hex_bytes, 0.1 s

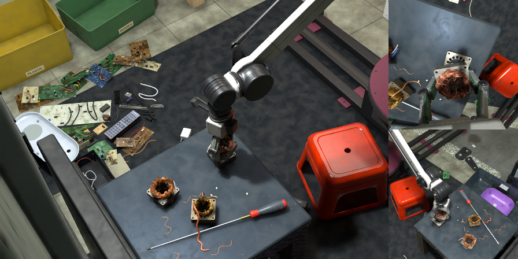R -27 1392 1034, 0 100 -1, 52 1 85, 67. Camera 1902, -6 78 62, 100 8 0

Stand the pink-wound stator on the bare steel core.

80980E82E8008008008B7
